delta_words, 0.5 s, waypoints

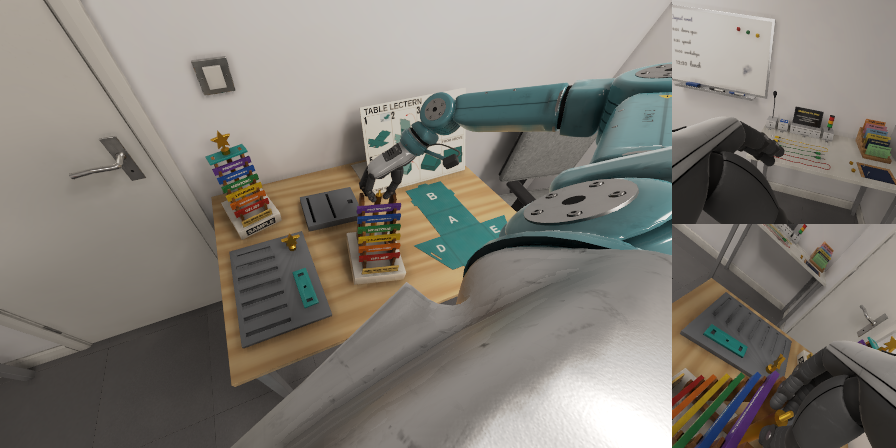R 109 456 464, 0 100 0, -99 0 -14, 17, tips 15 31 124, 21 63 125, 4 63 125. L -593 135 -140, -61 64 46, 63 4 77, 96, tips 15 12 123, 21 -106 124, 4 -106 125. Base. Head -42 51. Camera 1479, 0 77 63, 100 0 0

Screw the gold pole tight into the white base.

R right 0 cw 15 close 17t501512497i500493499m501494499 L right 0
